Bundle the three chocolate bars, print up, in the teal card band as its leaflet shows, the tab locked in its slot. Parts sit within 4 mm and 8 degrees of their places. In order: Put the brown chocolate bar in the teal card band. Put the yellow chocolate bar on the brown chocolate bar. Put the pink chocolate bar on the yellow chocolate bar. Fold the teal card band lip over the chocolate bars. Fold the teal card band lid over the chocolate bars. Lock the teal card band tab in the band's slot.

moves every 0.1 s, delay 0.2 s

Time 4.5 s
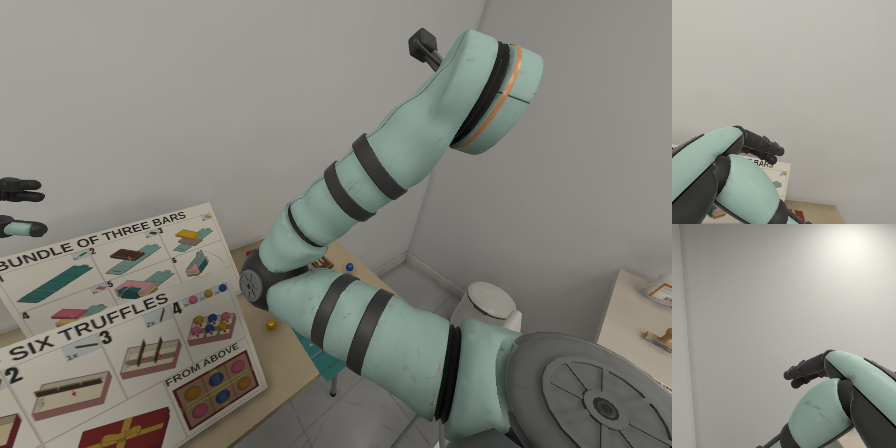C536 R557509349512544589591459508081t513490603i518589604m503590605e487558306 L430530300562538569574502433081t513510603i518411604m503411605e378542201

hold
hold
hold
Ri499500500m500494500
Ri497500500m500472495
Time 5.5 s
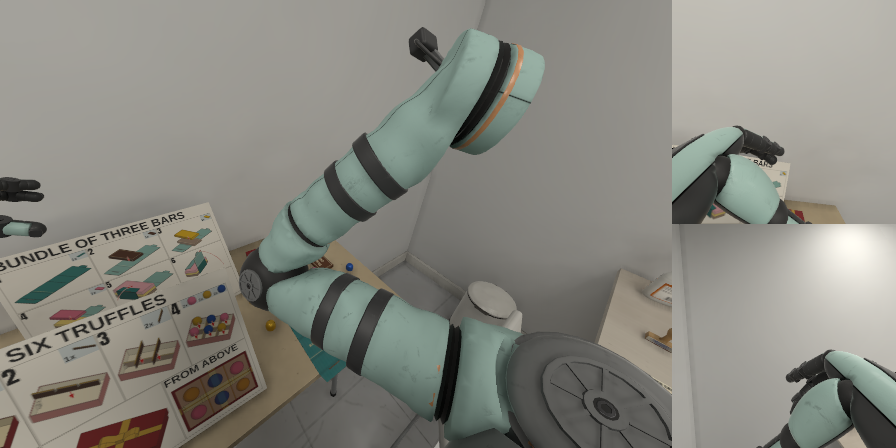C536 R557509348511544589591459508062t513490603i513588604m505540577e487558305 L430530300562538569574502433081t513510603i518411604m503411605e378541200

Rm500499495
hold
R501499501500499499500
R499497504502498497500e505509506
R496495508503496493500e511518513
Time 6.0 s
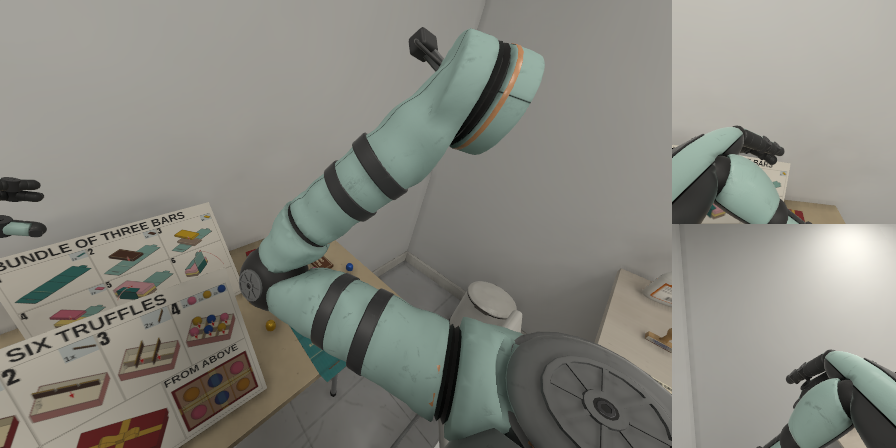C536 R557509348511544589591459508060t513489603i513588604m505536563e487558305 L430530300562538569574502433081t513510603i518411604m503411605e378541200

R491495514504494488500e517527517
R484495518505491483500e524536520
R476497521504488478500e532543521
R466503524502484472500e541549520
R454514525499480466500e550554516
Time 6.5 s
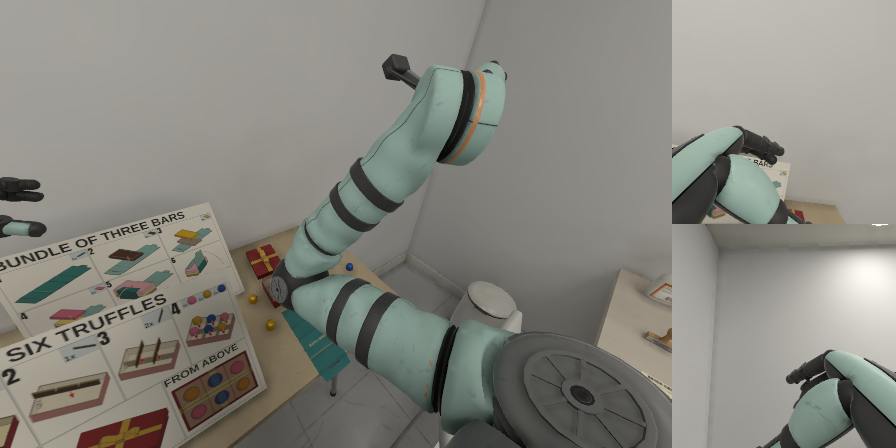C536 R550507355510535593578439515060t513489603i513588604m505536562e494569313 L430530300562538569574502433081t513510603i518411604m503411605e378541200

R443531524495476461500e559557511
R436552522490472456500e567557503
R435577516485470453500e573553494
R438601508479467456500e576547485
R444619501472462470500e574539478
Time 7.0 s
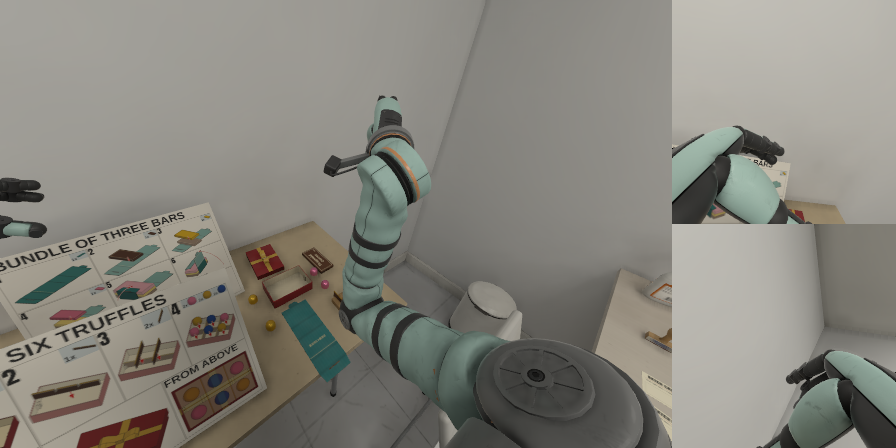C536 R520525368499542591508409542060t513489603i513588604m505536562e523597320 L430530300562538569574502433081t513510603i518411604m503411605e378542200

R454628492462462488500e570530472
R469628478454468500500e564521469
R486617465451477505500e558513469
R500599457452485507500e551507472
R508578456457491506500e543502475
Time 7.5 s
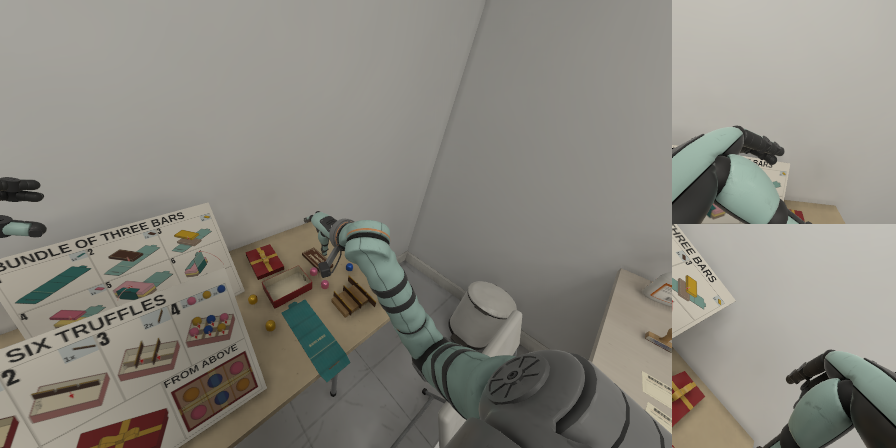C536 R494593362473588539445453569060t513489603i513588604m505536562e561617307 L430530300562538569574502433081t513510603i518411604m503411605e377541200

R512558461464496505500e534499480
R511538470472499504500e525497486
R508522480482500502500e515497492
R504508491492500501500
R501501497
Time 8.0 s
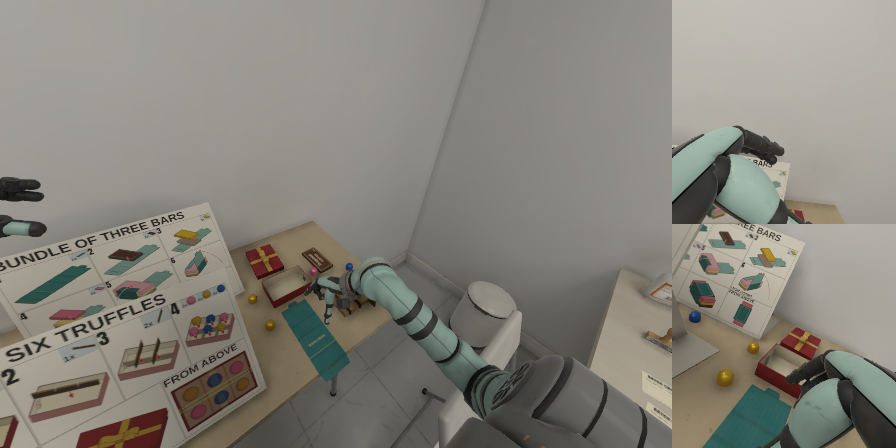C536 R497627340463590475439497579060t513489603i513588604m505536562e582619293 L430530300562538569574502433081t513510603i518411604m503411605e377542200

R500499499499500500500
hold
Rt500501500i500499500
R501506500t500505501i500495501
R501516500t500506501i500495501
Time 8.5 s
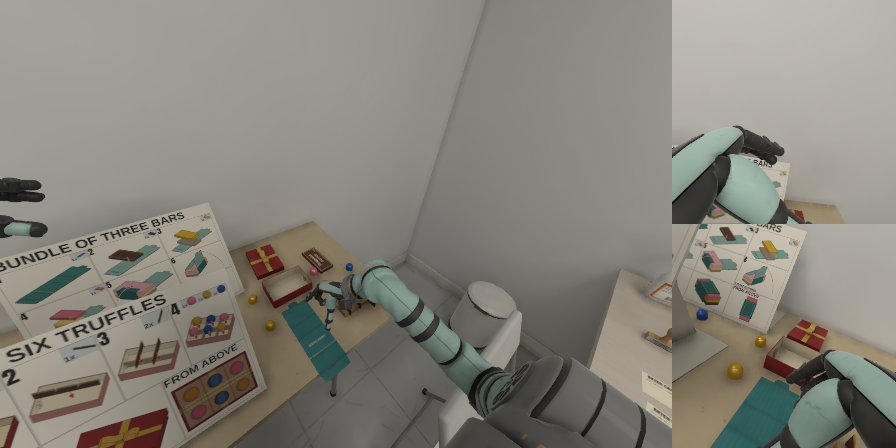C536 R498628339463588471439500580060t513490603i513587604m505536562e584618292 L429530300562538569574502433081t513510603i518411604m503411605e377542200

R501519499t500506501i500499500
R501517499t500516502i500490501m500500498
R501510499t500503500i500503499m500501500
Rt500507501i500501500
Rt500495499i500512497m500500501
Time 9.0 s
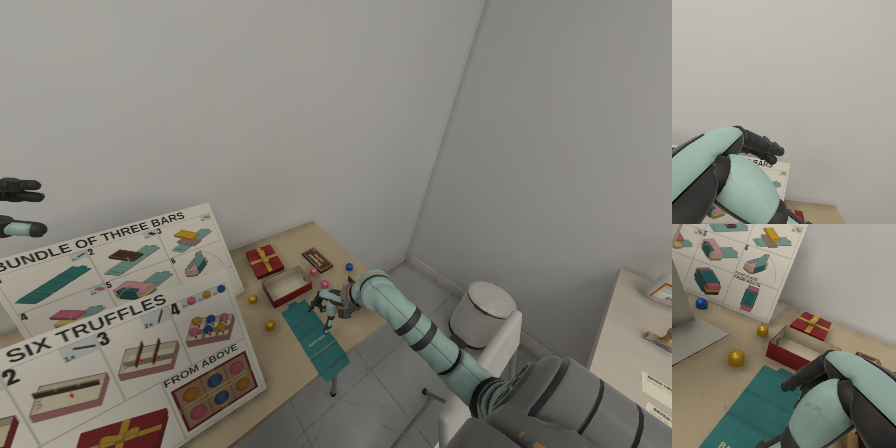C536 R498637339463588471439500579040t513502605i513573608m505536561e583620289 L429530300562538569574502433081t513510603i518411604m503411605e377542200

Rt500497499i500505498
Rt500510500i500493501m500500499
Rt501525499i501479501m500500497
Rt500496500i500506498m500500501
R501497499t500487499i500512497m500500501
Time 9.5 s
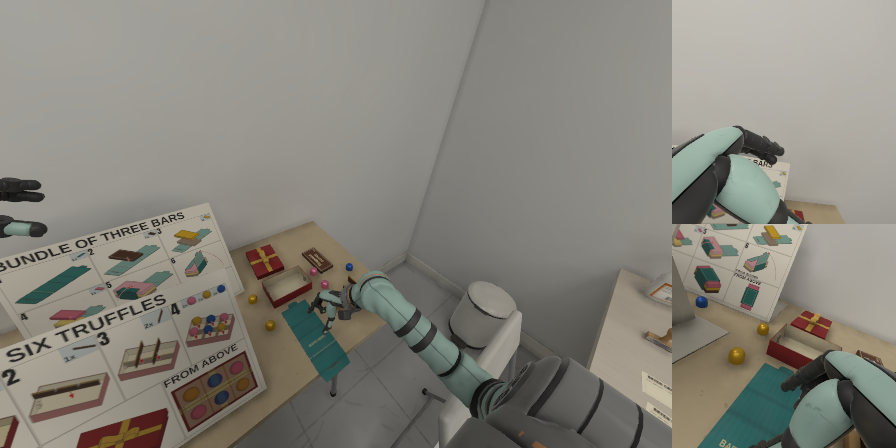C536 R498637339463588471439500580036t513506605i513573608m505537562e583621288 L429530300562538569574502433081t513510603i518411604m503411605e377542200

Ri499516497
Ri500508498
Ri500505498
Ri500504498
R499502499i500504498
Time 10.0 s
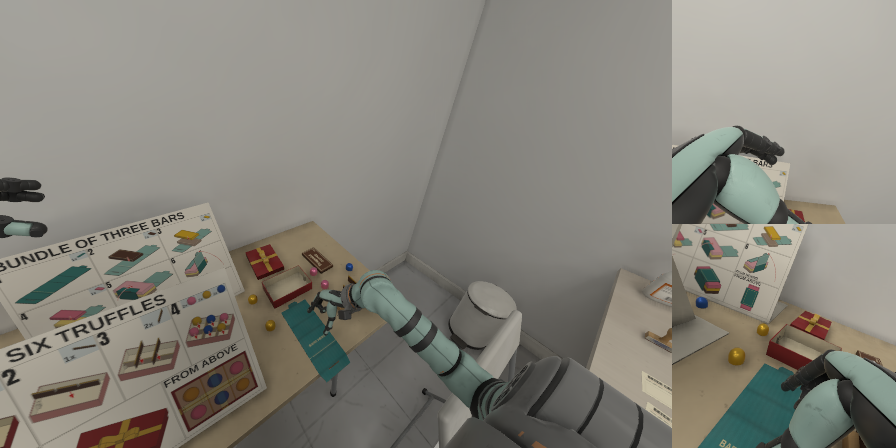C536 R498637339463588471439500580045t513499604i513577607m505537562e583620288 L429530300562538569574502433081t513510603i518411604m503411605e377542200

R496512497i500504498
R494519496i500504498
R494520496500499500500i500504498e491508490
R495517497i500504498
R498513498i500504498
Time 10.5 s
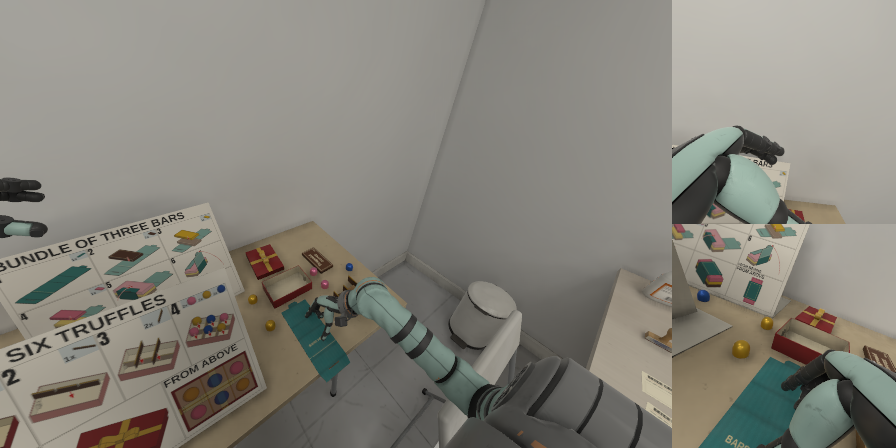C536 R496643338463588471439500579046t513498604i513577607m505537562e582622286 L430530300562538569574502433081t513510603i518411604m503411605e377542200

R500510499i500503498
Ri500503498
Ri500503498
Ri500504497
Ri500505497
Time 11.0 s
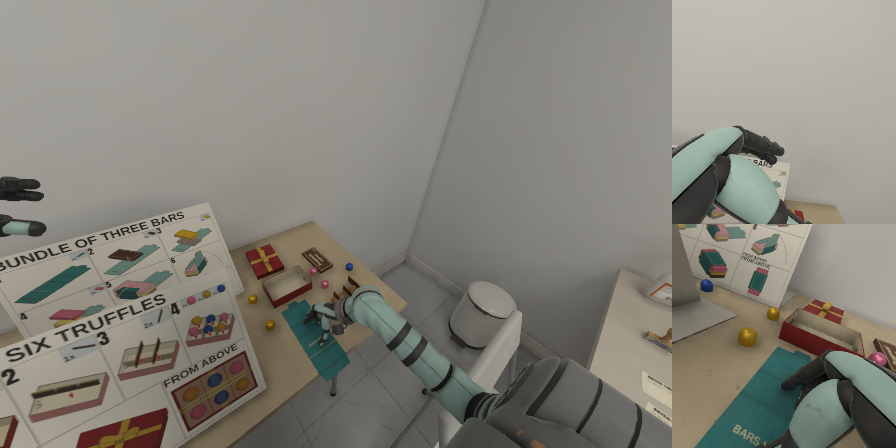C536 R495649337463588471439500579046t513498604i513577607m505537562e579624283 L430530300562538569574502433081t513510603i518411604m503411605e377541200

Ri500504496
R501500499i500502499
Ri500500501
hold
R501500498
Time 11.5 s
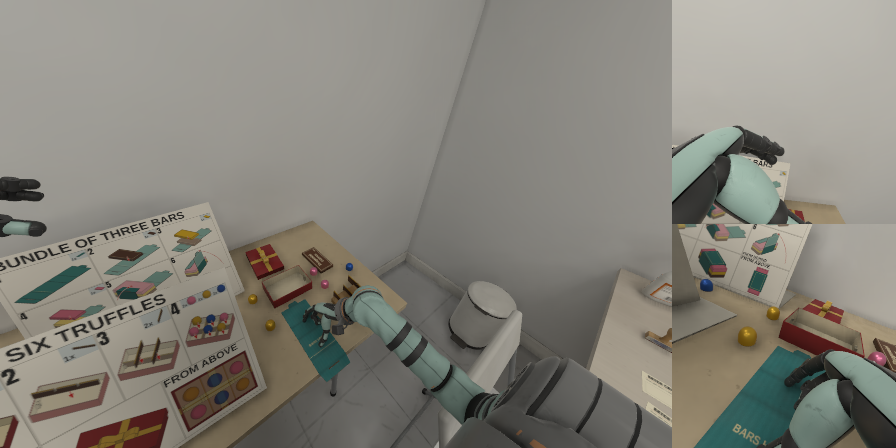C536 R495649337463588471439500579048t513498604i513582604m505537562e579624283 L430530300562538569574502433081t513510603i518411604m503411605e377542200

R503500495
R506500492t499499500
R508500490t498499500
R508500490i499498500
R508500490
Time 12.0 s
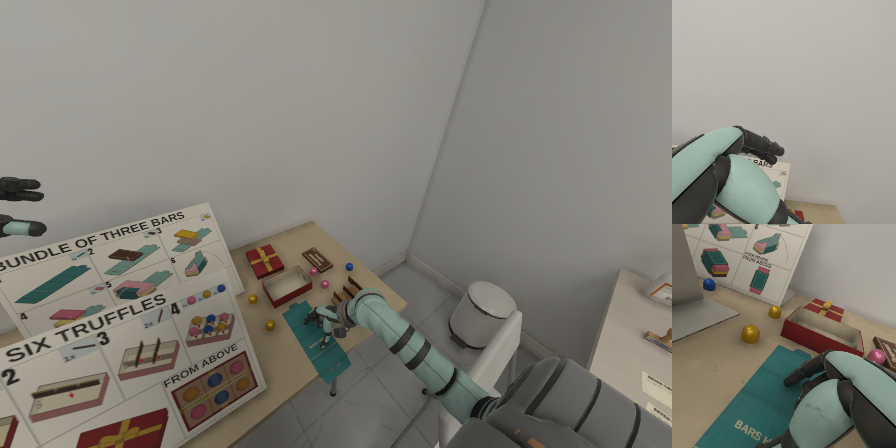C536 R497649335463588471439500579048t514499604i513582605m505537562e581624281 L430530300562538569574502433081t513510603i518411604m503411605e377541200

R507500492t497498500
hold
hold
R501500499i500499501
Rt497499499
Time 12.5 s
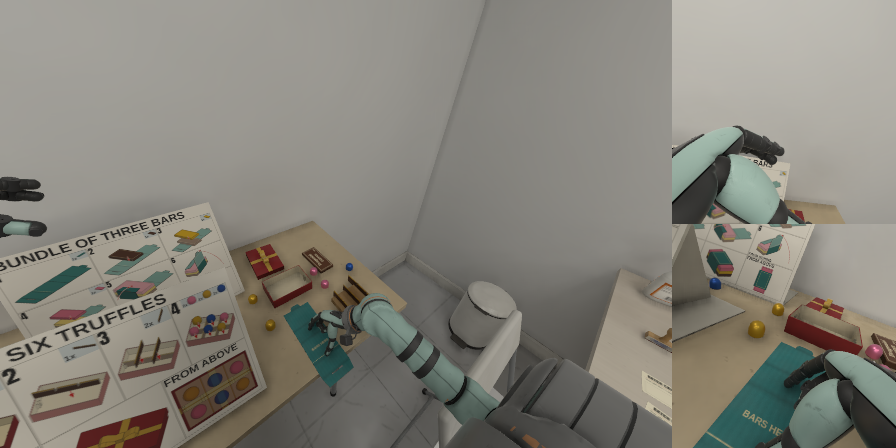C536 R500649332463588471439500579048t513498605i513581605m505537562e584623278 L429530300562538569574502433081t513510603i518411604m503411605e377542201

R501497500i500498501
R501490499t498500500
R500483499t501500500i500500499
R500477499i500501499
R500475499
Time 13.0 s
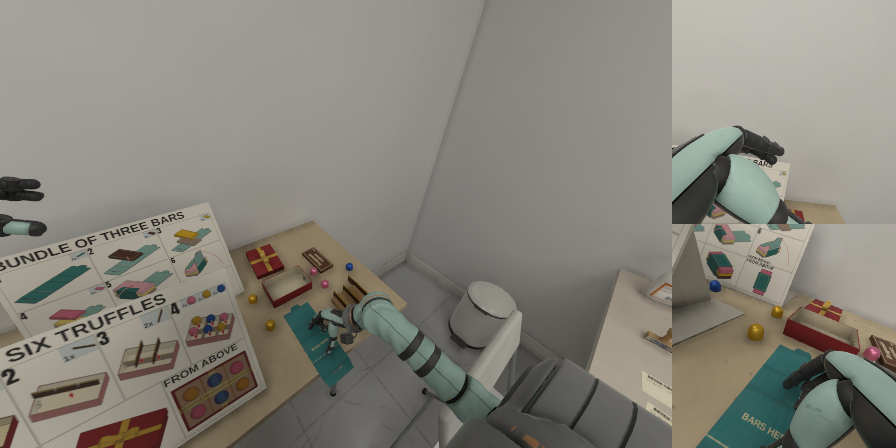C536 R500646332463588471439500579048t511497604i513579606m505537562e585623278 L430530300562538569574502433081t513510603i518411604m503411605e377542200

R501479499
R501487499
R500493499
R500497500
hold
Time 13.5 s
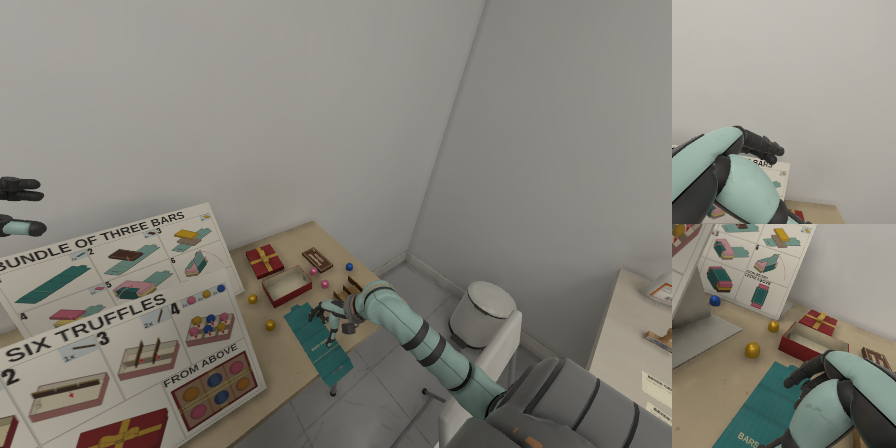C536 R500637332463588471439500579048t513498604i513580605m505537562e586621283 L430530300562538569574502433081t513510603i518411604m503411605e377541200

hold
R499506501
R497513504501501500500e491506494
R495517505
R495519505
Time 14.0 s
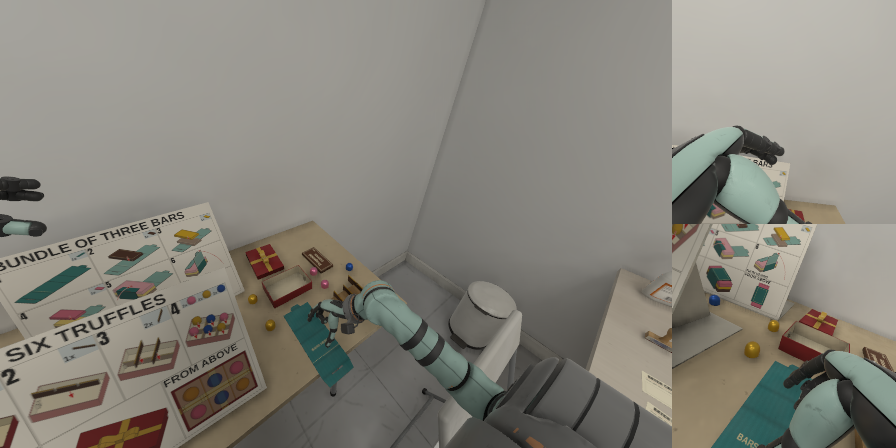C536 R499639332463588471439500579048t513498604i513580605m505537562e586621283 L430530300562538569574502433081t513510603i518411604m503411605e377541200

R497516504
R499511502
R500508500
R501507499
R501503499500500501500
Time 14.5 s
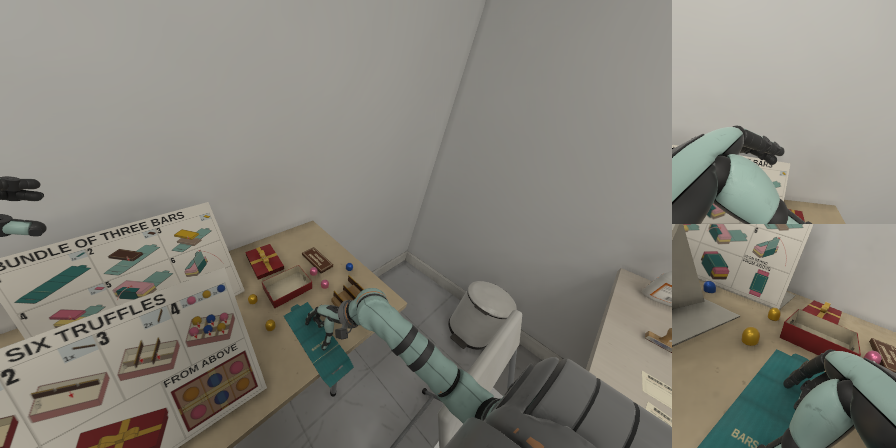C536 R497648335463588472439500579048t513498604i513580605m505537562e582623281 L430530300562538569574502433081t513510603i518411604m503411605e377541200

Rt499501500
R503501496
R505501493
R505501492
R505501492
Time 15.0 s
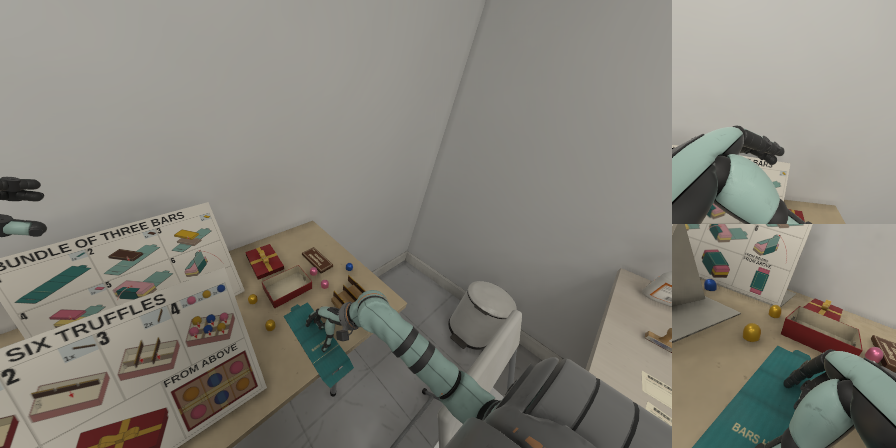C536 R498649334462588471439500579048t514499604i513581605m505537562e583623280 L429530300562538569574502433081t513510603i518411604m503411605e377542200

R504501495t497499500
Rt496499500i500499501
hold
Rt495498500
hold
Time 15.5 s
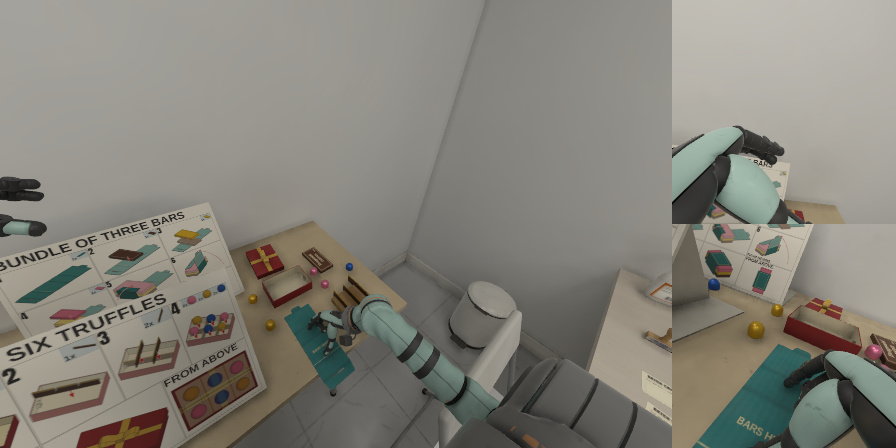C536 R499649332462588471439500579047t515499605i513581605m505537562e584623278 L429530300562538569574502433081t513510603i518411604m503411605e377542201

R502501498499500499500t494498499
R503501497498500498500
R504501496t494497499
R504501495i499497500
R504501494i499496500
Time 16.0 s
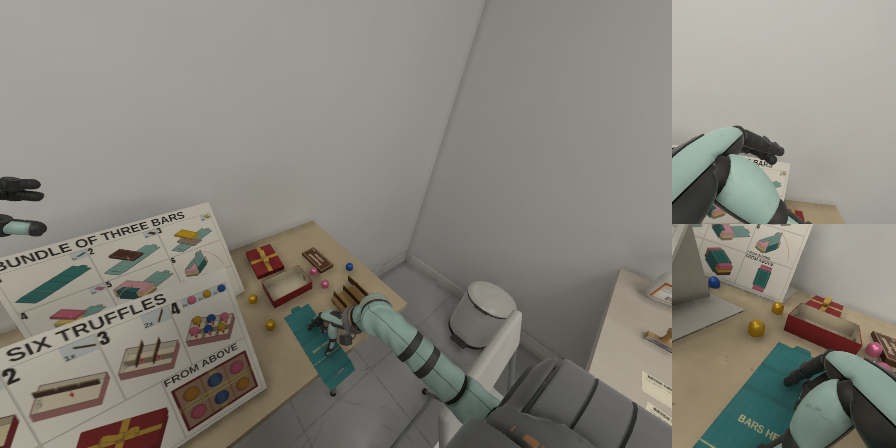C536 R500649332463588470439502580049t512498604i513583605m505537562e585623278 L429530300562538569574502433081t513510603i518411604m503411605e377542201

R504501495
R503500496t499500499i498495500
Rt500500499
R501501499t501500500
Rt502501500i499496501
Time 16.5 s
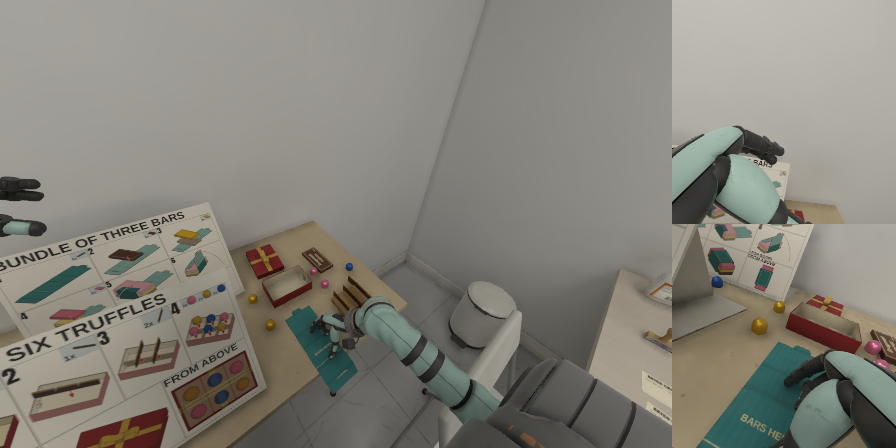C536 R501649330463588470439502580050t509497604i513582605m505537562e586623276 L429530300562538569574502433081t513510603i518411604m503411605e377542201

R501499499t503501501i499496501
R500490500499502499500e497501500
R499479502499504500500t503502501i499496501e496501504
R499470507500506500500i500501500e496499511
R499467512500508500500
R500474515500512501500t501501500i501503500
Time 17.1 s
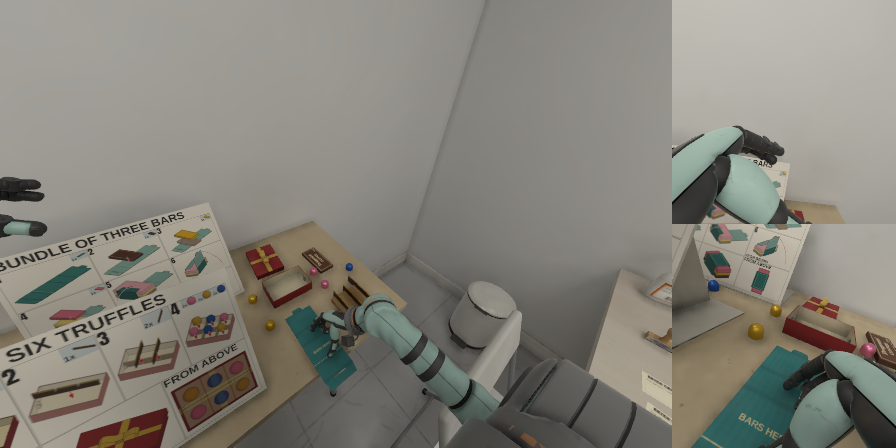C536 R501645330463588471442502581047t512497604i512578606m505537562e585623277 L429530300562538569574502433081t513510603i518411604m503411605e377542200

R501483517500515501500
R501488519501517501500
R501490522501518501500
R502492524501518501500t500499499
R502492526501518501500
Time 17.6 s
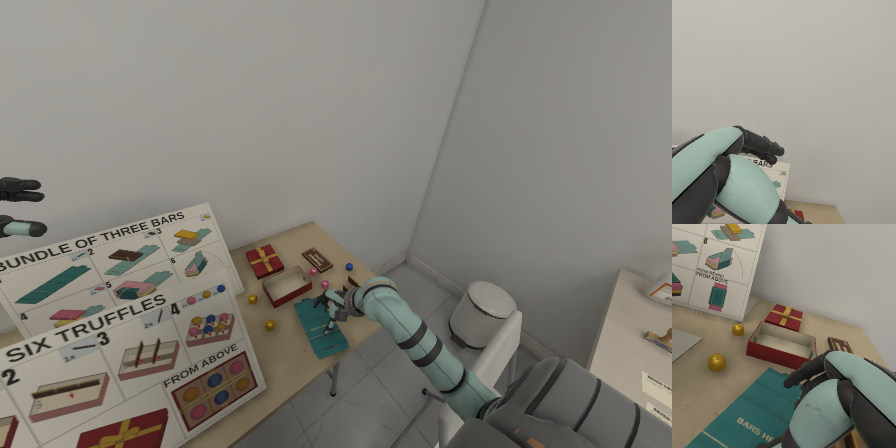C536 R501633339456588481463501593047t513499605i513581606m505537562e581624281 L429530300562538569574502433081t513510603i518411604m503411605e377542200

R501493526501518501500
R501494526501518501500t499500501
R502494526501518501500t499500501
R502495526501518501500
R501497526501518501500
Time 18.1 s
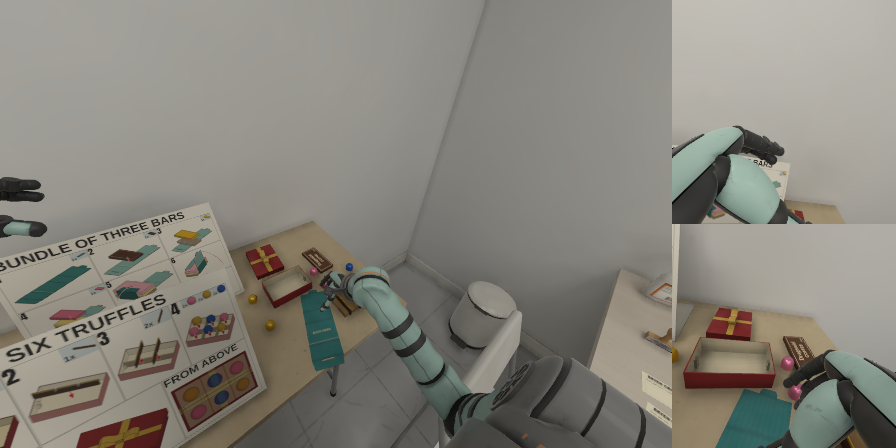C536 R501629354450587498496500600048t513498604i513581606m505537562e570626284 L430530300562538569574502433081t513510603i518411604m503411605e377542200

R500498527501518500500
R500498528501518500500
R500499529501518501500
R500501529501518501500e486494518
R501502529501519500500e489492521
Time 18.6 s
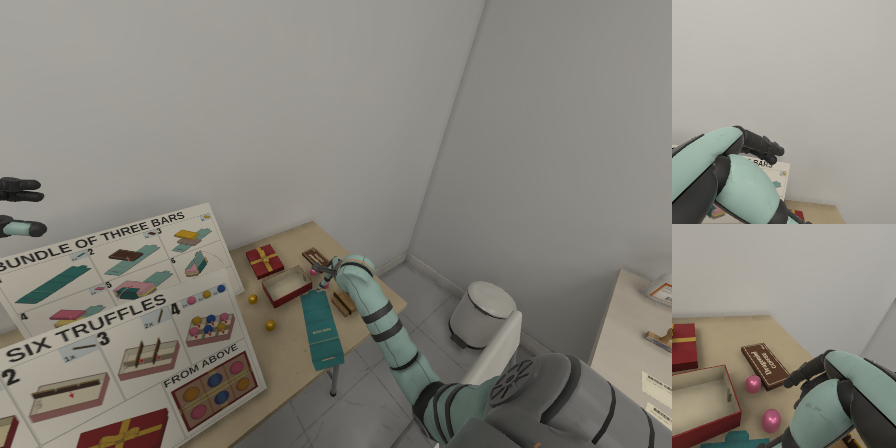C536 R501628370451586515529500596048t512498605i513581606m505537562e557626289 L430530300562538569574502433081t513510603i518411604m503411605e377542200

R501503530501519500500e483491519
R500503530501518501500
R499503530501518501500e480488519
R499503528501517501500e486485523
R500502523501514500500e489486520
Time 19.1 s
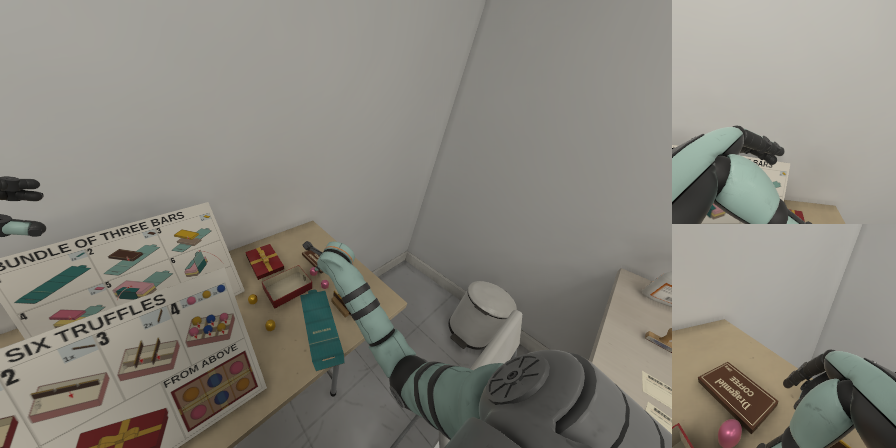C536 R501630387457585532560500580048t512498605i513581606m505537562e547622299 L430530300562538569574502433081t513510603i518411604m503411605e377541200

R501501516501510500500
R501499508501505500500
hold
hold
R501499499
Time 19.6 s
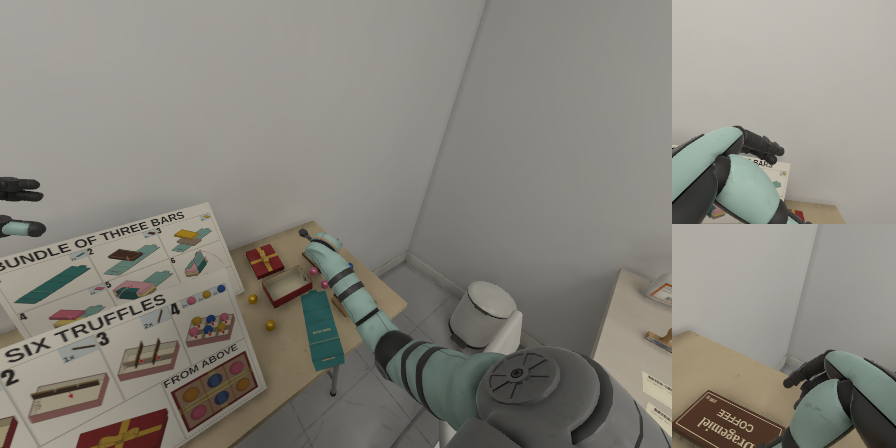C536 R501631399465584542577500564048t512498605i513581606m505537562e541616307 L430530300562538569574502433081t513510603i518411604m503411605e378541200

hold
hold
R497508505
R493517510
R491523513
R490526514
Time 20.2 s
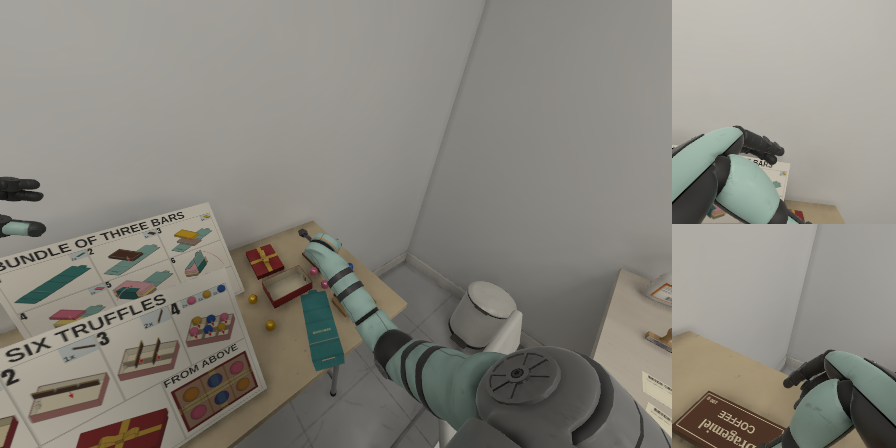C536 R500633400465584542577500564048t512498605i513581606m505537562e541615308 L430530300562538569574502433081t513510603i518411604m503411605e377541200

R491523512
R492519510
R494515507
R496511505
R498505502
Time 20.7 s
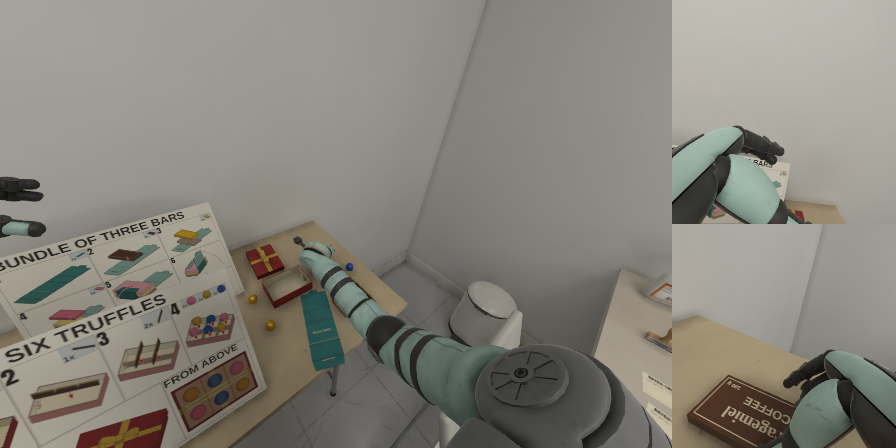C536 R495646407465584542577500564048t512498605i513581606m505537562e537610313 L430530300562538569574502433081t513510603i518411604m503411605e378541200

hold
hold
hold
R501499500t499502500i500499500
Rt499504500i500497500
hold
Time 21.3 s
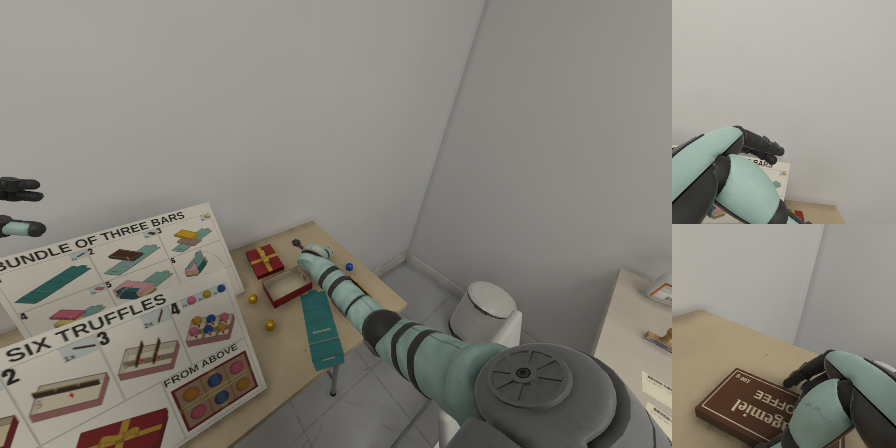C536 R494649409465584542576500564048t514498605i513581606m505537562e535609315 L430530300562538569574502433081t513510603i518411604m503411605e377541200

R500498499t499504500i500497500
R501491499t499504500i500497500
R501482500t499504500i500497500
R501472499t500504500i500497500
R501466499i500497500e501497503
R501471499t500503500i500497500e501496505
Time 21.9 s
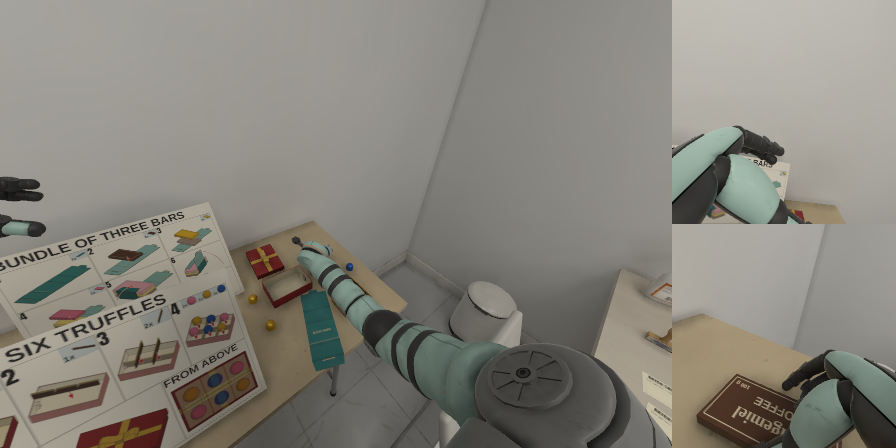C536 R494646409465584542577500564041t513503605i513576606m505537562e535609314 L430530300562538569574502433081t513510603i518411604m503411605e377541200

R501481499t500503500i500497500
R500490500t500503500i500497500
R500496500t500503500i500497500
Rt500503500i500496500
Rt500503500
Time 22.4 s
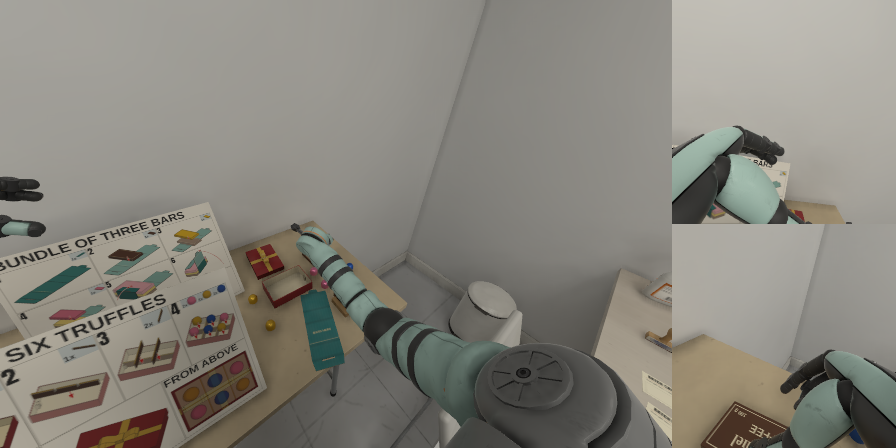C536 R494634409465584542577500564034t513508605i513572606m505537562e536608315 L430530300562538569574502433081t513510603i518411604m503411605e377541200

Rt500504500i500496500
Rt500504500i500495500
Rt500504500
Rt500504500i500494500
Rt500504500i500494500
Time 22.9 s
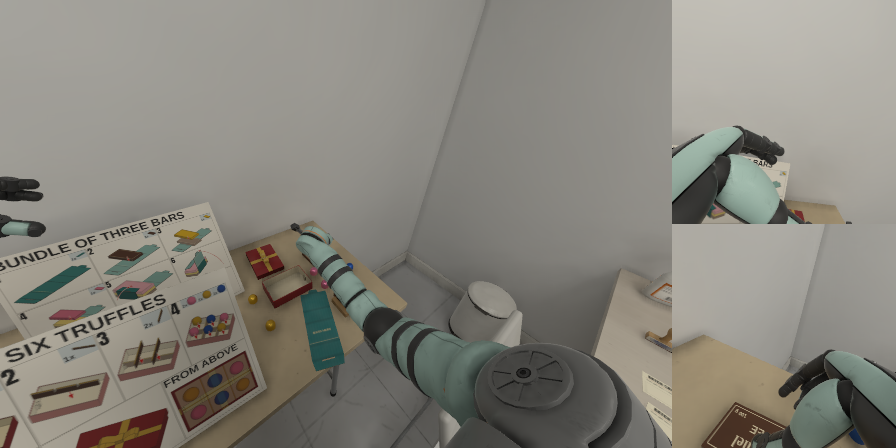C536 R494634409465584542577500564026t513512605i513566606m505537562e536608315 L430530300562538569574502433081t513510603i518411604m503411605e377541200

Rt500504500i500494500
Rt500505500i500493500
Rt500505500i500493500
Rt500505500i500493500
Rt500505500i500493500
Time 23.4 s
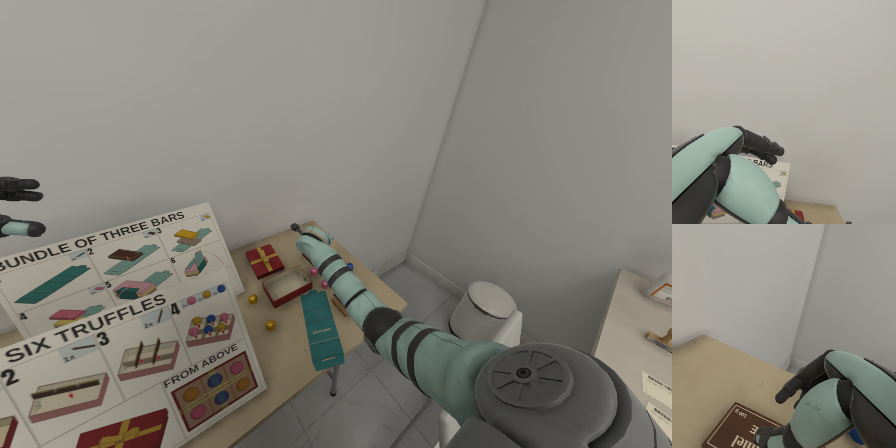C536 R494634409465584542577500564016t513518605i513557606m505537562e536608315 L430530300562538569574502433081t513510603i518411604m503411605e377541200

Rt500505500i501493500
Rt500505500i501493500
Rt500505500i501493499
Rt500506500
Rt500503500i499500500
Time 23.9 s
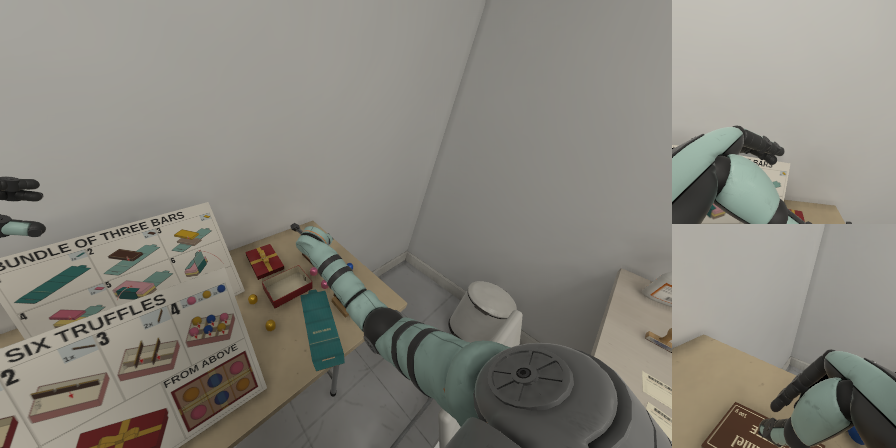C536 R494634409465584542577500564004t513525605i514547606m505537562e536608315 L430530300562538569574502433081t513510603i518411604m503411605e377541200

Rt500496500i499511500
Rt500489500i499517500
Rt500484500i499520500
Rt499482500i499520500
Rt500481500i500519500
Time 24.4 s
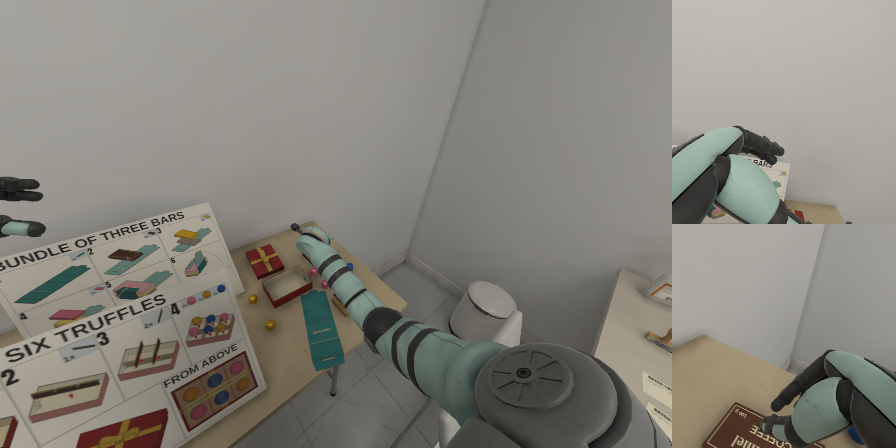C536 R494634409465584542577500564006t513525605i513551606m505537562e536608315 L430530300562538569574502433081t513510603i518411604m503411605e377541200

Rt500483499i500516499
hold
hold
Rt500498500i500502500
hold
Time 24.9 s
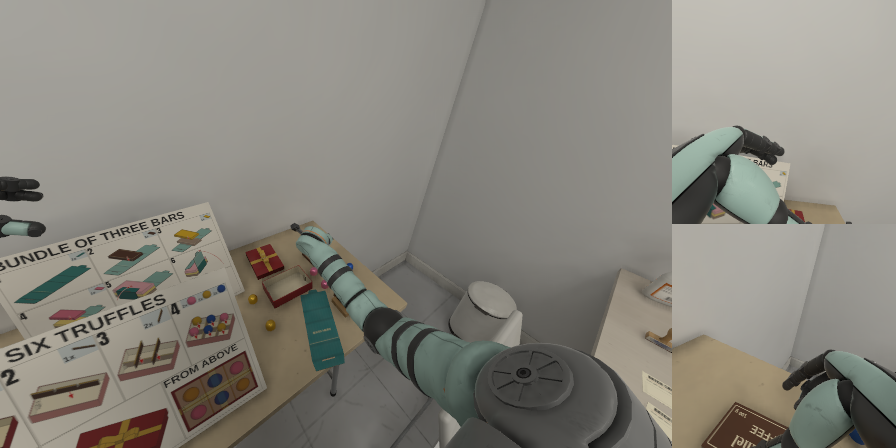C536 R494634409465584542577500564045t513500605i513579605m505537562e536608315 L430530300562538569574502433081t513510603i518411604m503411605e377541200

hold
hold
R501503499
R501508499
R501511499
R501513499
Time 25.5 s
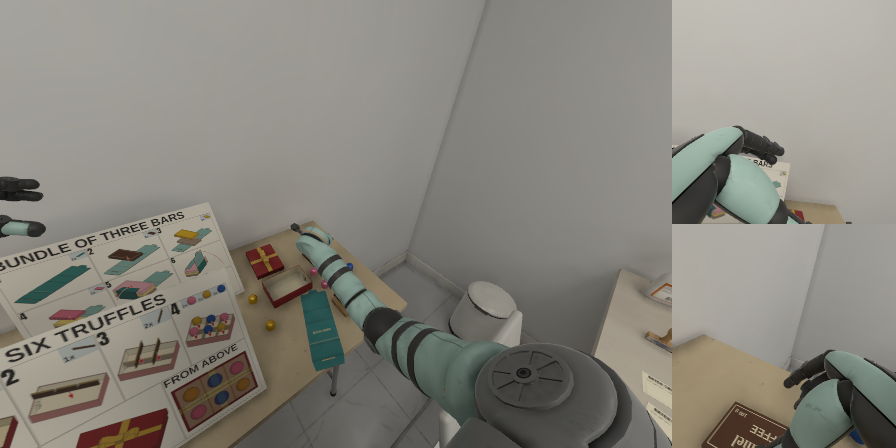C536 R494635409465584542577500564048t513498604i513581605m505537562e536608315 L430530300562538569574502433081t513510603i518411604m503411605e377541200

R501513499
R501513499
R501514499
R501513499
R501512499
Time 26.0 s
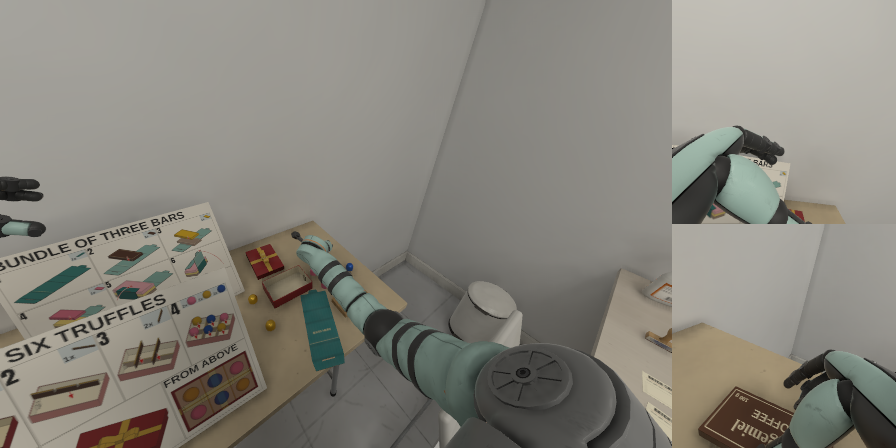C536 R494643409465584542577500564048t513498604i513581605m505537562e536609314 L430530300562538569574502433081t513510603i518411604m503411605e378541200

R501511499
R501506499
hold
hold
hold
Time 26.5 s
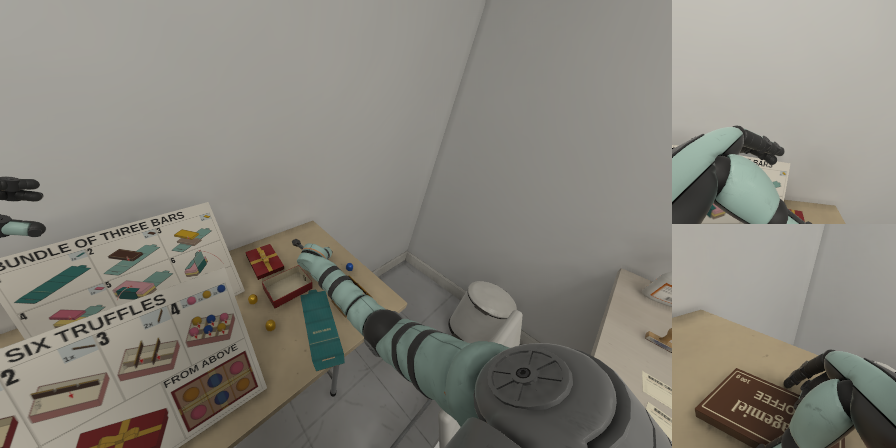C536 R494649409465584542577500564048t513498604i513581605m505537562e536609314 L430530300562538569574502433081t513510603i518411604m503411605e378541200

Rt499505500i500495500
hold
Rt499505500i500495500
Rt499505500i500494500
Rt499505500i500494500
Rt499505500i500494500
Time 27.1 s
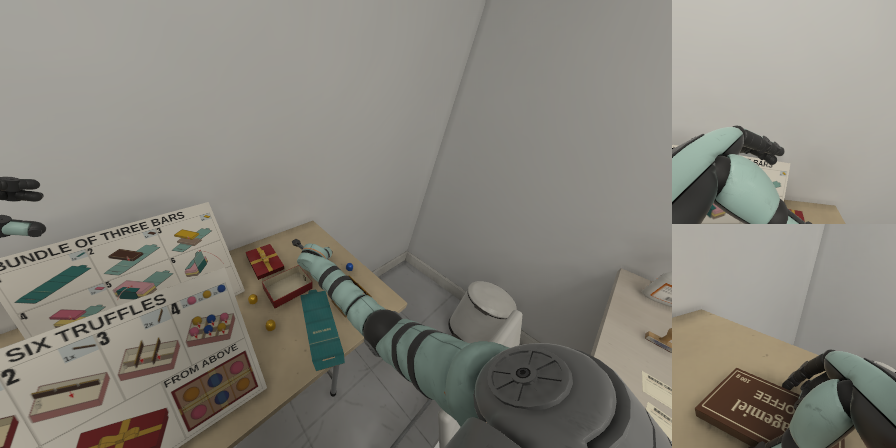C536 R494649409465584542576500564042t514502604i513575605m505537562e536609315 L430530300562538569574502433081t513510603i518411604m503411605e378541200

Rt499505500i500499500
Rt499502500i500497500
Rt499507500i500492500m500500499
Rt500512500i501486499m500500497
R501496499t500514500i501485499
R501489499t500515500i501485499m500500497
R501479500t500516499m500500497
R501469499
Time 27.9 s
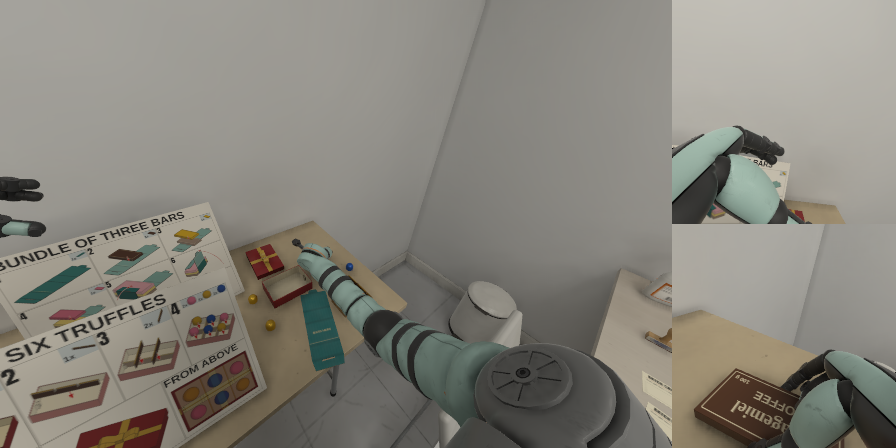C536 R494648408465584542577500564036t513505605i513570605m505537559e536609314 L430530300562538569574502433081t513510603i518411604m503411605e377541200

R501467499m500500497
R500474499e500496504
R500483499
Rt501514499i501484498m500500498
R501496500
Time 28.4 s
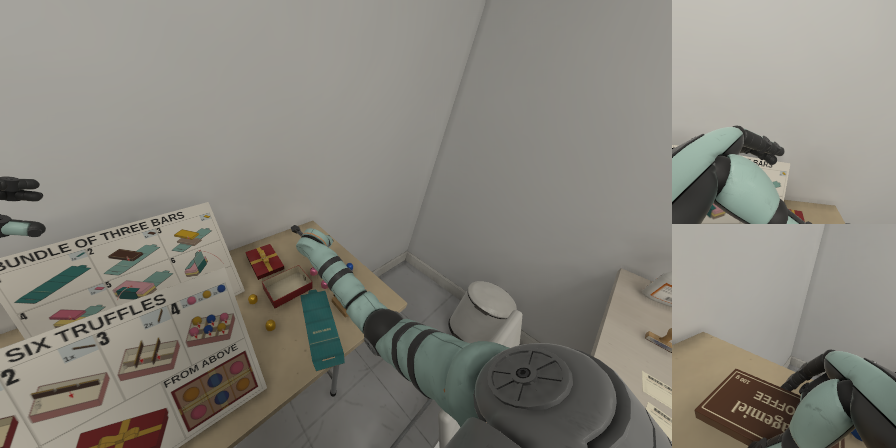C536 R494635408465584542576500564036t513505605i513571605m505537555e536608315 L430530300562538569574502433081t513510603i518411604m503411605e378541200

hold
Rt502515499i501485498m500501499
R499495500500497501500
R495487503500492501500
R492480505501487501500
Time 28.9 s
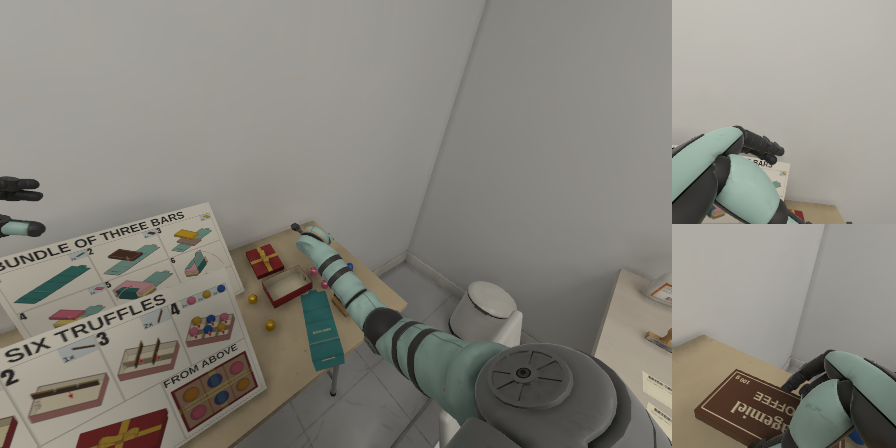C536 R494634408465584542576500565036t513505604i512570605m505537553e536608315 L430530300562538569574502433081t513510603i518411604m503411605e378541200

R491477505501483502500
R492476503502482503500
R494477499502482503500
R495481493502482503500
R495485485503482503500
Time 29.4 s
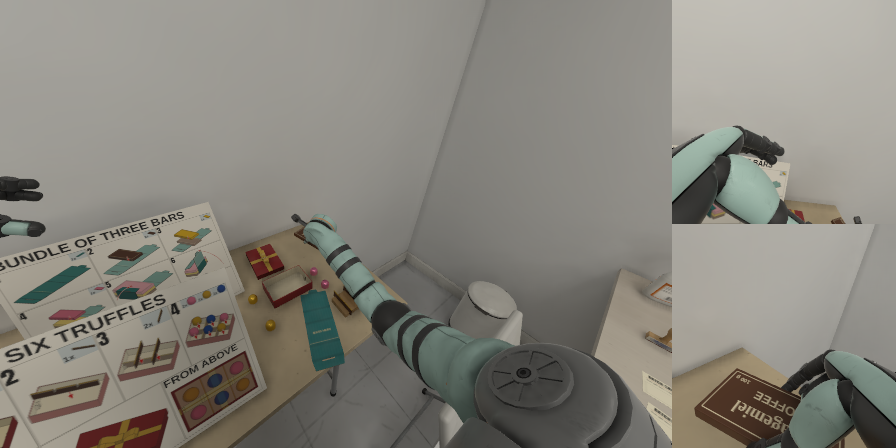C536 R489623410452582532555500583037t514505604i512570605m505538553e540606318 L430530300562538569574502433081t513510603i518411604m503411605e378541200

R495490475504482504500e524510493
R494494465504482504500
R493497456503483505500t500515499i502486499
R490500451503483504500
R488500450503482503500
